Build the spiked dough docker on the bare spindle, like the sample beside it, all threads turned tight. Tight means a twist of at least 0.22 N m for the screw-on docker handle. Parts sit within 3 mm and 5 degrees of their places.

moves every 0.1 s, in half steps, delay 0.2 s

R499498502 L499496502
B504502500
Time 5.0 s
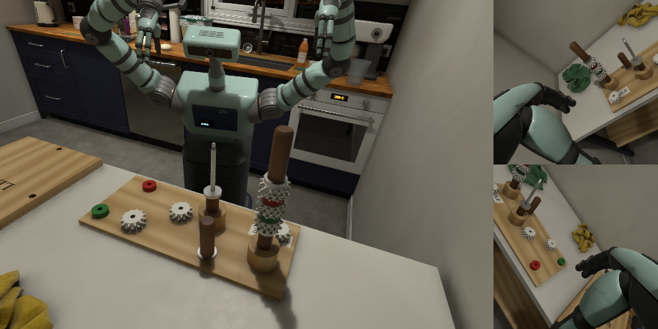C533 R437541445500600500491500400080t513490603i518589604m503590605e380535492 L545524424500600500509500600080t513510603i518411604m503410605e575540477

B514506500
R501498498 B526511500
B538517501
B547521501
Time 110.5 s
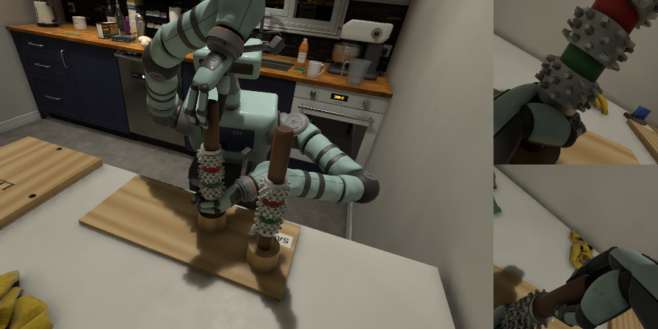C533 R487548363502600504443504418023t513521604i518557606m503556605e450538424 L476600366402516508508500600000t519448589i519467564m505473562e591607402

R499498502501448498500t500498500i500502500m500502500e444524469
R499498502501426496500t500498500i500502500m500503500
R499498502499408496500t500495500i500506500m500506500
R497496503498400494500t500496500
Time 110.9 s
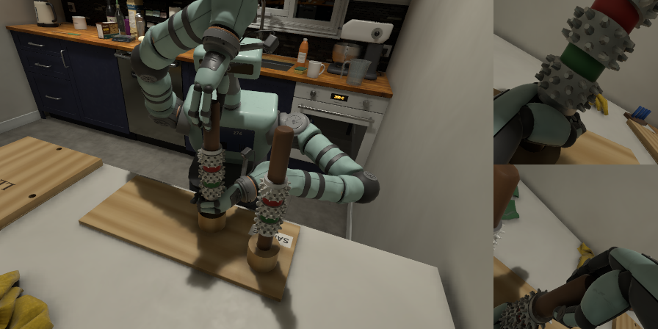C533 R488548363501600504471504404028t513518605i518560606m503558605e438542419 L476600366402516508508500600000t519448589i519467564m505473562e591607402

R499496504498398494500i500503500
R499498502499400496500
R501498502499400496500
R501498504499400496500
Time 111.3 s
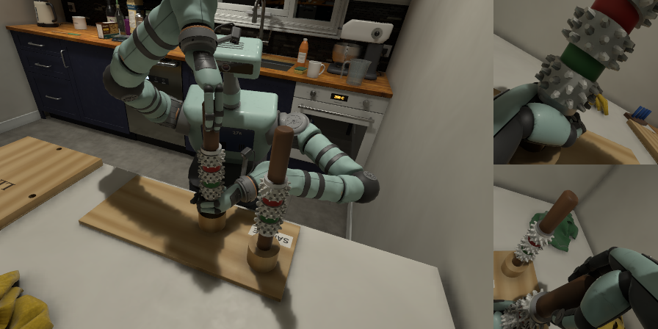C533 R487548363501600503546502411037t513514605i518565606m503564605e429553411 L476600366402517508508500600000t519448589i519467564m505473562e591607402

R499500504499404496500
R499500502499422498500
R501498502499446498500
R502498506498472501500
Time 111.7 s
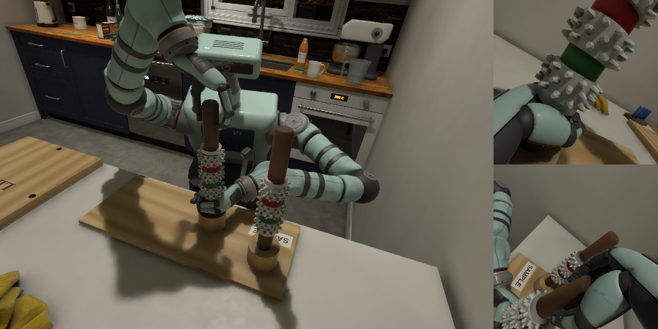C533 R487548363502600504591500458037t513514605i518565606m503564605e433556409 L476600366402517508508500600000t519448589i519467564m505473562e591607402

R500498506498492501500
hold
hold
Rt500504500i500495500m501498501
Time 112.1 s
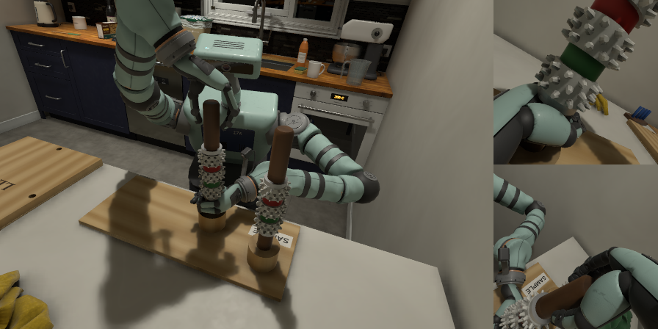C533 R488548363502600503599499483037t513514605i518565606m503564605e440554410 L476600366402516508508500600000t519448589i519467564m505473562e591607402

Rt500506500i500493500m501495501
Rt500506500i500493500m500495500
Rt500505500i500495500m500494500
Rt500502499i500497499m500499499
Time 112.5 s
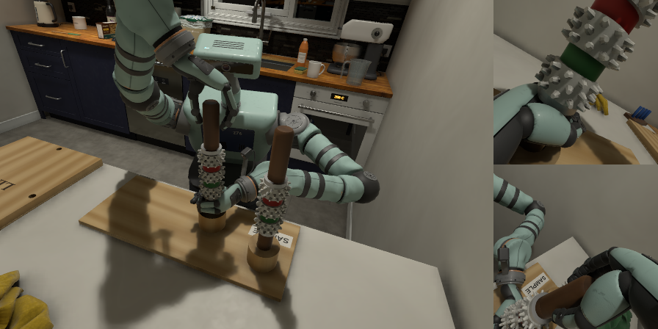C533 R488548363502600503598499482029t513518605i518559606m504561606e440554410 L476600366402516508508500600000t519448589i519467564m505473562e591607402

Rt500509498i499493498m500498499
R497498505500502500500t501516495i499489496m500496498
R497498505501520502500t501518495i499488496
R499498504501544502500t502518495i500488496m500495498
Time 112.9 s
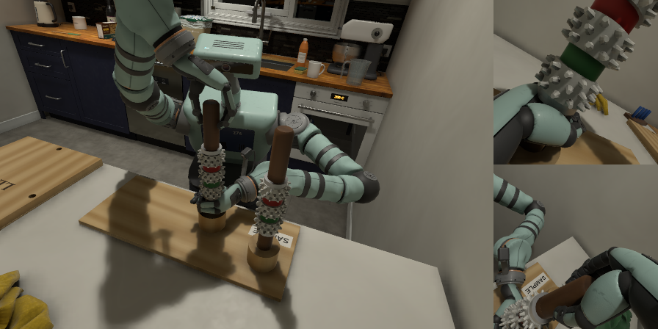C533 R488548363502600503598499482025t513519604i518557606m503558605e440554410 L476600366402516508508500600000t519448589i519467564m505473562e591607402

R499496504501572502500i500487496
R497496503501594504500t503519494
R499496502501604504500t504519494i499487496
R501498502501606502500e497470518
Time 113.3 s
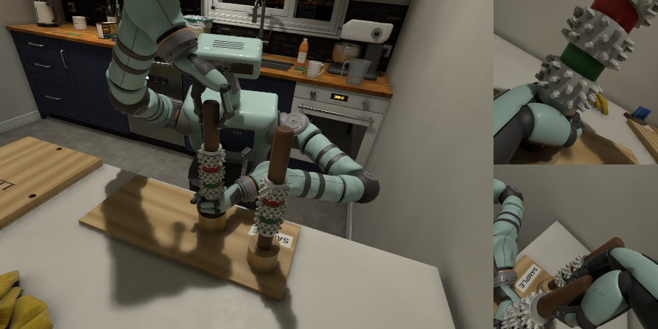C533 R487548363501600504587501451023t512521604i518556605m503557604e432556409 L476600366402516508508500600000t519448589i519467564m505473562e591607402

R499498504501604502500
R499496504501604504500t504517495
R501498502501604504500
R501498502501600504500t504516496i499488497
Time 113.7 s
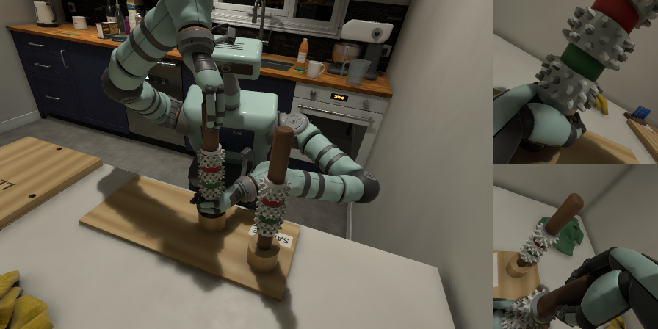C533 R487548363501600504526503403022t512521604i519556605m503557604e430549414 L476600366402517508508500600000t519448589i519467564m505473562e591607402

R499498502501582504500i499489497m501496499
R499496504501558502500t503515496
R499496504498530501500t503514496m500497499
Ri498490497
